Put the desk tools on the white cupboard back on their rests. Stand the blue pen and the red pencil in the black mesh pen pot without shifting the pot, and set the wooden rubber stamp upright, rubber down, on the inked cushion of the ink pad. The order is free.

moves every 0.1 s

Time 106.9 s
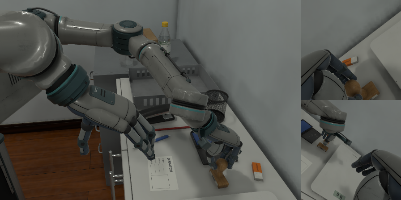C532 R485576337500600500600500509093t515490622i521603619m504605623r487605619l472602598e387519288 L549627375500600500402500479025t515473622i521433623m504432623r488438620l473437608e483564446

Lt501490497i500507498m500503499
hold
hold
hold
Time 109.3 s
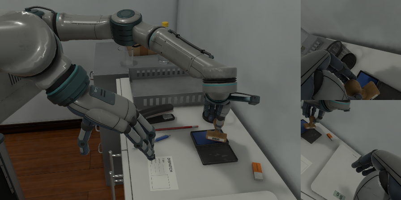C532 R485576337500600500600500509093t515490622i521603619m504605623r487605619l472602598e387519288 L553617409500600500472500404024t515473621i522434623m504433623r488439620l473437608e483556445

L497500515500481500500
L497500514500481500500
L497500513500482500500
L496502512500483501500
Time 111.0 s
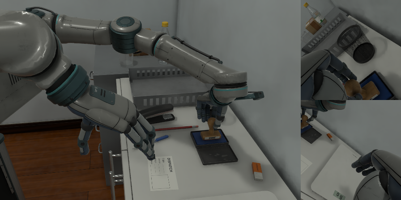C532 R485576337500600500600500509093t515490622i521603619m504605623r487605619l472602598e387519288 L551623417501600500511500401024t515473621i522434623m504433623r488439620l473437608e483560440

L500504500
L500499500
hold
hold
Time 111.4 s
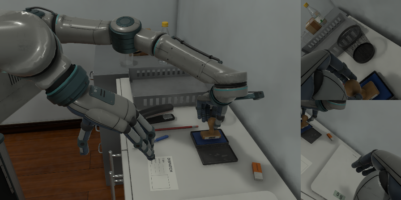C532 R485576337500600500600500509093t515490622i521603619m504605623r487605619l472602598e387519288 L551623417501600500511500401024t516473621i522434623m504433623r488439620l473437608e483560440

hold
hold
hold
Lt501492498i499506499m500502499
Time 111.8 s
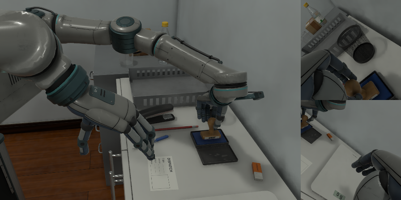C532 R485576337500600500600500509093t515490622i521603619m504605623r487605619l472602598e387519288 L551623417501600500511500401024t516473621i522434623m504433623r488439620l473437608e483560440

Lt500499500i500501500m500501500
Lt500502500i500498500m500498500r500498500l500498500
Lt500504500i500497500m500496500r500496500l500496500
Lt500507500i500490500m500492500r500488500l500488500
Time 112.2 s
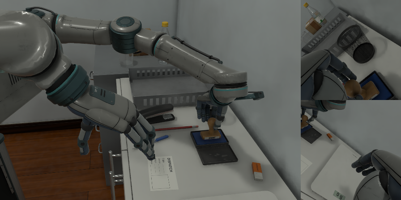C532 R485576337500600500600500509093t515490622i521603619m504605623r487605619l472602598e387519288 L551623417501600500511500401029t516475622i521432623m504431623r488437620l473435608e483560440

Lt500507500m500493500l500488500
Lt500504500i500495500r500490500l500491499
hold
Ll500498500
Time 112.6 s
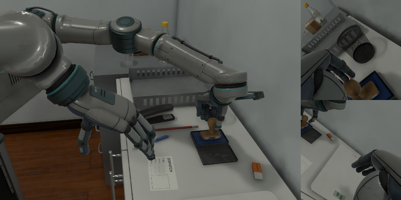C532 R485576337500600500600500509093t515490622i521603619m504605623r487605619l472602598e387519288 L551623417501600500511500401043t515481622i522424623m504424623r488424620l473423607e483560440

hold
hold
hold
L500492500
L498483500500499500500
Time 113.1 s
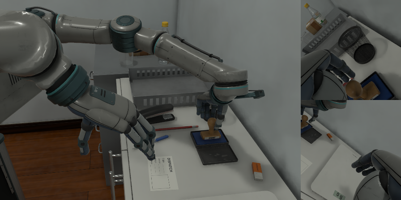C532 R485576337500600500600500509093t515490622i521603619m504605623r487605619l472602598e387519288 L551621417501600500511500401043t515481622i521424623m504424623r488423620l473422607e483559440

L489477499500498500500
L480477498500496500500
L485486499
L494495500
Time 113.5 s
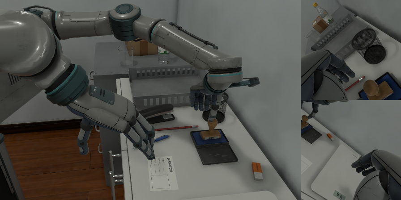C532 R485576337500600500600500509093t515490622i521603619m504605623r487605619l472602598e387519287 L545613417501600500515500401043t515481622i521424623m504424623r488423620l473422607e483552446

hold
hold
hold
Lt500503501i499496500m500504499r500501500
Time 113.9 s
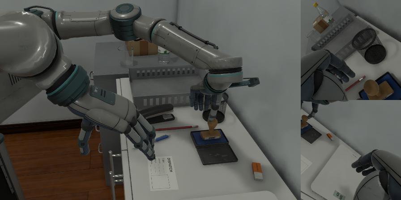C532 R485576337500600500600500509093t515490622i521603619m504605623r487605619l472602598e387519288 L545613417501600500515500401043t515482622i521424623m504424623r488423620l473422607e483552446

Lt499511502i497487499m500513495r500511497l500504500
Lt500520502i496479497m501531480r501528486l504523497
Lt500522499i495479495m502532471r503538470l507537483
Lt500518498i497486496r503531465l508536469
